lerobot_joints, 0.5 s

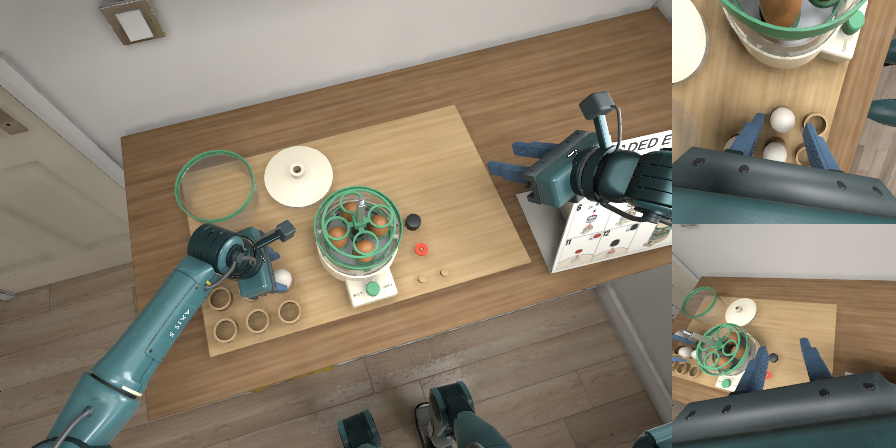R joints 114 62 -98 119 -102 60 42, 517 -198 1158, 67 26 -70, 37 -93 0, 44. L joints 95 48 -104 91 -75 69 -51, 502 206 957, 0 -26 -96, -100 1 0, 55. Torso joints 422. Base. Camera 293 134 1682, 35 -8 -93, -28 -96 -2
{"right_j1.pos": 114.4, "right_j2.pos": 61.7, "right_j3.pos": -97.8, "right_j4.pos": 118.6, "right_j5.pos": -102.2, "right_j6.pos": 59.9, "right_j7.pos": 42.0, "right_grip.pos": 40, "left_j1.pos": 95.2, "left_j2.pos": 47.8, "left_j3.pos": -104.5, "left_j4.pos": 91.1, "left_j5.pos": -74.6, "left_j6.pos": 69.4, "left_j7.pos": -51.0, "left_grip.pos": 50, "t1.pos": 422.2, "forward.pos": 0.0, "left.pos": 0.0, "turn_left.pos": 0.0}

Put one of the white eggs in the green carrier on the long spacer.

{"right_j1.pos": 114.4, "right_j2.pos": 61.7, "right_j3.pos": -97.8, "right_j4.pos": 118.7, "right_j5.pos": -102.2, "right_j6.pos": 59.8, "right_j7.pos": 42.0, "right_grip.pos": 40, "left_j1.pos": 92.9, "left_j2.pos": 46.9, "left_j3.pos": -107.3, "left_j4.pos": 90.4, "left_j5.pos": -76.2, "left_j6.pos": 65.0, "left_j7.pos": -51.5, "left_grip.pos": 50, "t1.pos": 422.4, "forward.pos": 0.0, "left.pos": 0.0, "turn_left.pos": 0.0}
